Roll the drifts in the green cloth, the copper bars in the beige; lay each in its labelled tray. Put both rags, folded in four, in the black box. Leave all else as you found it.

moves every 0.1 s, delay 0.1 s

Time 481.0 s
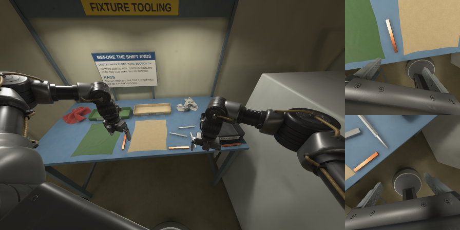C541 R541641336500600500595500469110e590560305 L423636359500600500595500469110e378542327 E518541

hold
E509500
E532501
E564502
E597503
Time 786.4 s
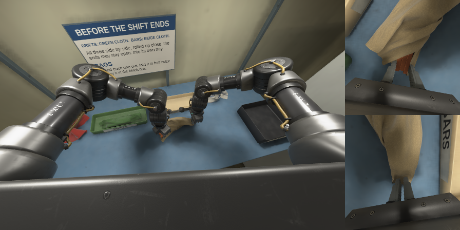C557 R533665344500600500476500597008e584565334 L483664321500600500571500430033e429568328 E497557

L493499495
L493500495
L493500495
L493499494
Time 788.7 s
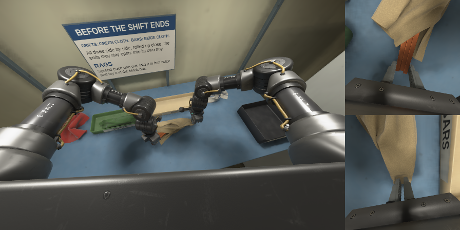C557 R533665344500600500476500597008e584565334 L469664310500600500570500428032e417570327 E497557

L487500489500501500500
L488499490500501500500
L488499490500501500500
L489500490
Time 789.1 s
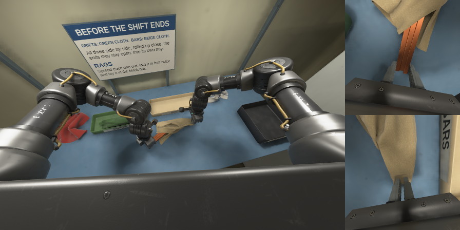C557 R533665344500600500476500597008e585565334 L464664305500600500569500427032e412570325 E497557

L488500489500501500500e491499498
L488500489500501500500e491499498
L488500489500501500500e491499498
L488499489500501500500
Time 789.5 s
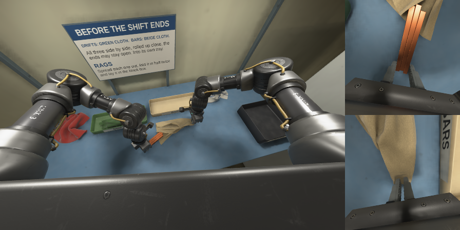C557 R533666344500600500476500597008e584565334 L459664301500600500568500427032e409571324 E497557

L487499490500502500500
L486500492500506500500
L485500494500511500500
L483500495500513500500
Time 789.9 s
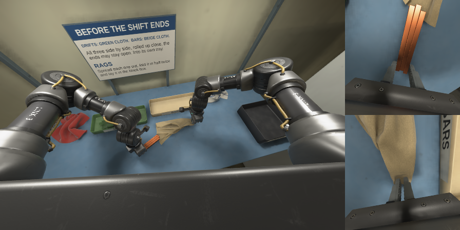C557 R533666344500600500476500597008e584565334 L453664297500600500563500422032e403571322 E497557

L482500495500513500500
L483500495500513500500
L483500495500513500500
L483500495500513500500
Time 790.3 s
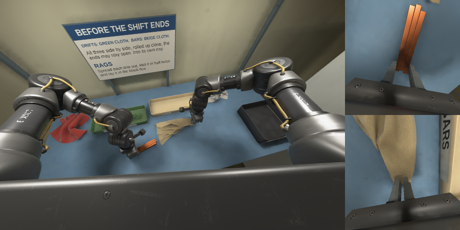C557 R533666344500600500476500597008e585565334 L446664295500600500546500411032e394571319 E497557

L483500495500513501500
L483500495500513501500
L484500496500512501510
L490500497500507501500
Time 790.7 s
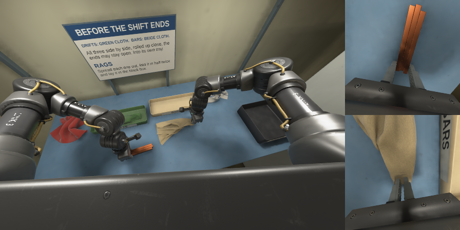C557 R533666344500600500476500597008e584565334 L439665293500600500528500404032e386571314 E497557

L496500499500503501514
hold
L501499501500500500497
L501490501
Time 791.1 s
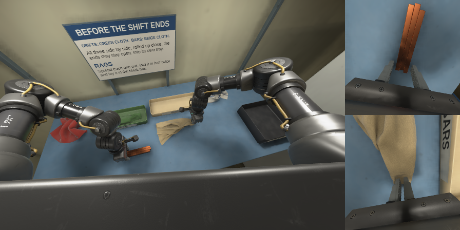C557 R533666344500600500476500597008e584565334 L437664292500600500524500403046e385571314 E497557

L502481501500500500494
L503476501
L503476501
L502485501
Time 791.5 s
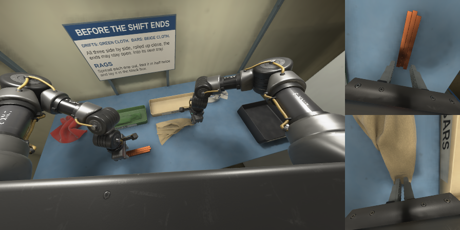C557 R533666344500600500476500597008e584565334 L438656292500600500524500403040e387563317 E497557

hold
hold
L500501500
R501502499500500500504 L503501501500500500497
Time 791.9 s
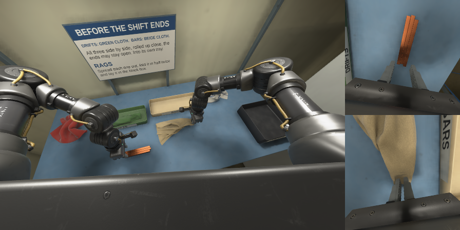C557 R533666344500600500476500597008e585565334 L438654293500600500524500403040e388562317 E497557

R502498499 L515499505500504500497e521494511
R503494500500500499508 L528497510500509500500e535492518
R503490501 L535496513500512501500e540496519
R503489501500500500504 L537496513500512500500e539497515
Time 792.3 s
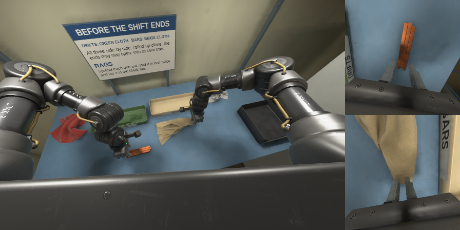C557 R534664344500600501476500597016e585563334 L446653295500600500515500401037e400560323 E497557

R502488501 L535497512500512500500
R502489500 L534497512500512500497
R504490500 L531500512500512500500
R506491499500500500505 L528504511500511500500
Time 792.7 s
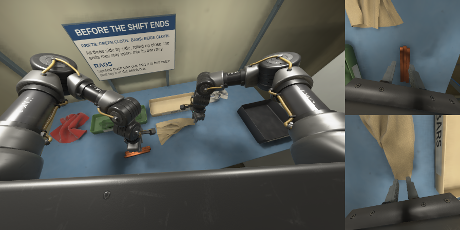C557 R535659344500600501476499597020e587560334 L461651301500600500497500400034e414558328 E497557

R506491499 L527506511500511499500
R506492499 L526507511500512499497
R506492499 L525507511500512500500
R506492499499500500505 L525506510500512500500
